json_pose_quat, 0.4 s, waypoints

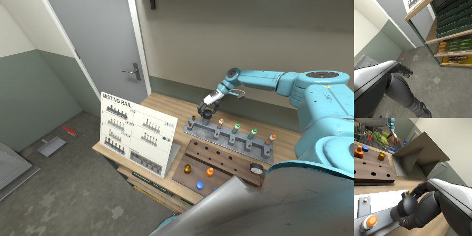R 455 -439 980, 0 0 -100, 30 95 0, 61, tips 15 9 125, 24 84 126, 6 85 126. L 149 400 754, 0 0 -100, -100 0 0, 96, tips 15 12 123, 21 -106 124, 4 -106 125. Base. Head -30 46. Camera 115 -40 1439, 61 -35 -71, -50 -87 0
{"right": {"position": [0.455, -0.439, 0.980], "rotation": [0.002, 0.151, 0.989, -0.002], "gripper": 0.061, "thumb": [0.015, 0.009, 0.125], "index": [0.024, 0.084, 0.126], "middle": [0.006, 0.085, 0.126]}, "left": {"position": [0.149, 0.400, 0.754], "rotation": [0.000, -0.707, 0.707, 0.000], "gripper": 0.096, "thumb": [0.015, 0.012, 0.123], "index": [0.021, -0.106, 0.124], "middle": [0.004, -0.106, 0.125]}, "base": [0.000, 0.000, 0.000], "head": [-0.520, 0.794]}

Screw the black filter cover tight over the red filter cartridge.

{"right": {"position": [0.455, -0.438, 0.979], "rotation": [0.000, -0.324, 0.946, 0.001], "middle": [0.006, 0.084, 0.126]}, "left": {"position": [0.150, 0.400, 0.754]}}
